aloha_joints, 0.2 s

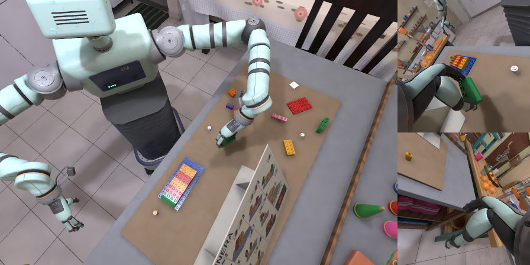R joints 79 89 -67 121 80 -70 82, 543 -289 90, 0 0 -100, 100 0 0, 76, tips 12 -5 104, 17 84 105, 4 84 105. L joints 67 92 -52 105 144 -71 -35, 496 298 109, 1 0 -100, -24 97 0, 57, tips 9 -6 104, 17 -75 105, 3 -76 105. Torso joints 146. Base. Camera 769 118 819, -43 11 -90, 37 93 -6
[1.164, 1.601, -0.904, 1.826, 2.516, -1.239, -0.602, 0.71, 0.009, -0.006, 0.104, 0.017, -0.075, 0.105, 0.003, -0.076, 0.105, 1.385, 1.549, -1.171, 2.108, 1.388, -1.219, 1.432, 0.95, 0.012, -0.005, 0.104, 0.017, 0.084, 0.105, 0.004, 0.084, 0.105, 0.146, 0.000, 0.000, 0.000]

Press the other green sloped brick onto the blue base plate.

[1.210, 1.512, -0.901, 1.797, 2.544, -1.350, -0.639, 0.53, 0.014, -0.053, 0.090, 0.017, -0.044, 0.099, 0.004, -0.058, 0.102, 1.384, 1.550, -1.170, 2.109, 1.388, -1.218, 1.432, 0.95, 0.012, -0.005, 0.104, 0.017, 0.084, 0.105, 0.003, 0.084, 0.105, 0.146, 0.000, 0.000, 0.000]
